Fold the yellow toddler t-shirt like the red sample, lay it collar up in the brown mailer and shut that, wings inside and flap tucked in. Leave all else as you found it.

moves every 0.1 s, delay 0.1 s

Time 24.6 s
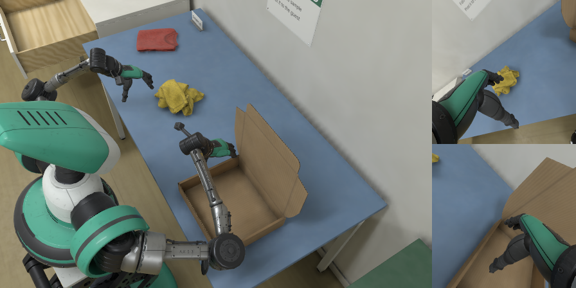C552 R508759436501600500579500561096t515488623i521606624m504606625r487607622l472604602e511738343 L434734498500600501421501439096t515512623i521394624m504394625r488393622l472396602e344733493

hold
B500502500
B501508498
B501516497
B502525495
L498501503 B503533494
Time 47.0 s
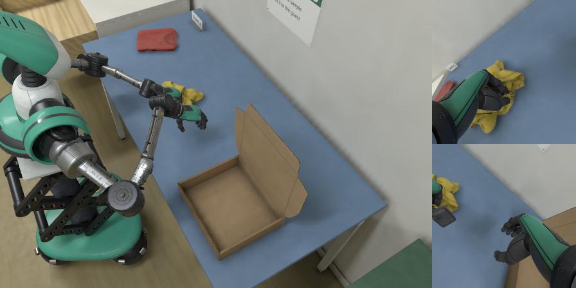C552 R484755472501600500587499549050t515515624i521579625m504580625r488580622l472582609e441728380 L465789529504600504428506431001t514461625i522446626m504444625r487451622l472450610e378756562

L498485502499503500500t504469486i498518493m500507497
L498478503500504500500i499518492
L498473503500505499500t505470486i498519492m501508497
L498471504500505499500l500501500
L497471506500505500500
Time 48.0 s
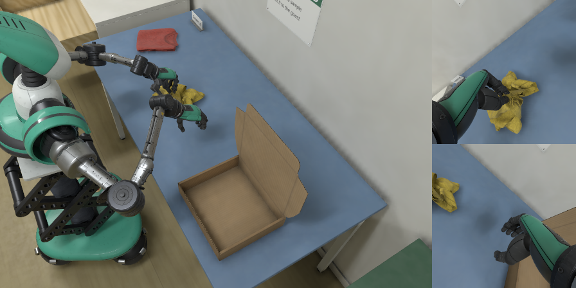C552 R484755472501600500587500549050t515515624i521579625m504580625r488580622l472582609e441728380 L461765534506600504418507443000t513458624i521445627m504445625r487452622l472451610e376748571

L491474512500505499500
L490475513501505500500
L490478513500504500500
L492482511500503500500
L494486509500502500500
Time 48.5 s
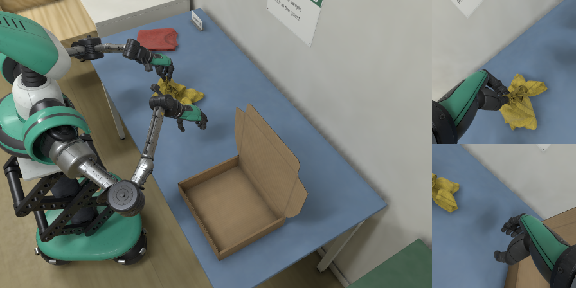C552 R484755472501600500587500549050t515515624i521579625m504580625r488580622l472582609e441728380 L456753541507600503414508450000t513458624i521445627m504445625r487452622l472451610e372744576

L495490506500502500500
L497495504
L499498501
hold
hold
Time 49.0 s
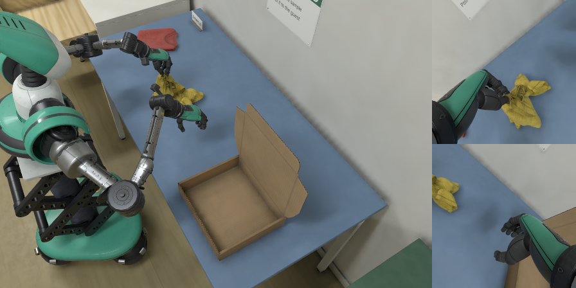C552 R484755472501600500587500549050t515515624i521579625m504580625r488580622l472582609e441728380 L455750542507600503413508451000t513457624i521445627m504445625r487452622l472451610e371743577

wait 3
L500499500
R499500498500498500500 L501493501501500499500
R499500495500495500500 L502486501502500498500
R499499491500492500500 L503477502503500496500e504488502
R499499489500490500500 L504471502503500494500e505485503
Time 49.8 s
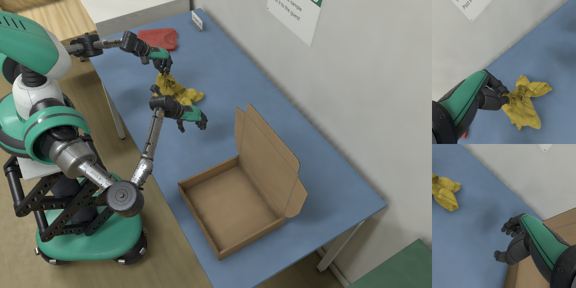C552 R484755471501600500585500553050t515515624i521579625m504580625r488580622l472582609e439726378 L456747543509599505413510451000t513457624i521445627m504445625r487452622l472451610e373741577

R498499488500488500500 L505466503504500493500
R498500488500487500500 L505464502504501493500
R498499487501487500500 L505461502505501493500
R498500486501487501500 L504462502505500493500
R498500486500487501500 L504462502504500493500
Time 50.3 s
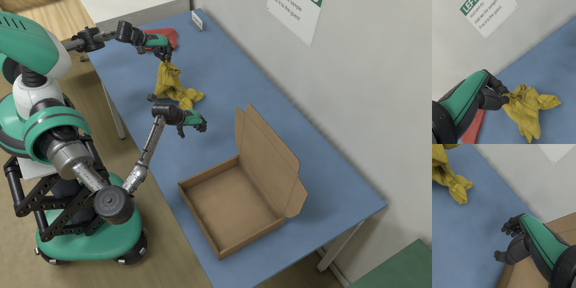C552 R483755465501600500572499570050t515515624i521579625m504580625r488580622l472582609e432721370 L459729544521597512415524453000t513457624i521445627m504444625r487452622l472451610e376732578

R498499487500487500500 L503462501504500493500
R498499488500486500500 L503462501505500492500
R498500487500487500500 L503462500505500491500e503481500
R499500487500487501500 L503462500505500491500
R498500487500487501500 L502462499505500491500
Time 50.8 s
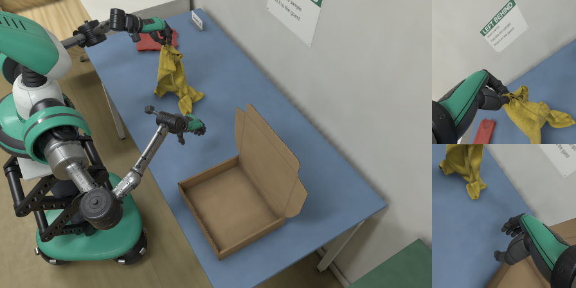C552 R482755458501600500554500584050t515515624i521579625m504580625r488580622l472582609e426716366 L461709545534592519419539456000t513457624i521445627m504444625r487452622l472451610e379723577

R498500487500487500500 L502463499505500491500
R498500487500488500500 L502463498505500491500
R498500487500487500500 L502462498505500491500
R498500487500487500500 L502463497505500491500
R499500488500488500500 L502466498505500491500
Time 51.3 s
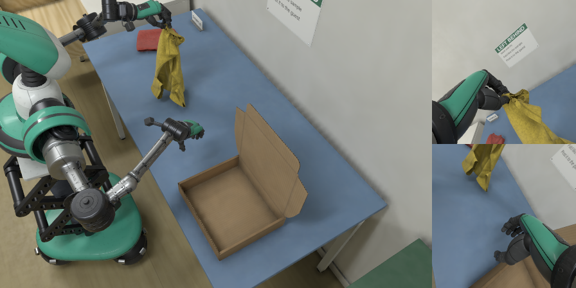C552 R481755452500600500535500594050t515515624i521579625m504580625r488580622l472582609e423713364 L463692544546585526426553459000t513457624i521445627m504444625r487452622l472451610e381717575

R499500490500490501500 L502471498504500492500e501484498
R499500493500493501500 L501477499503500494500
R499499495500495500500 L500484499502500496500
L500491499
R500499499500499500500
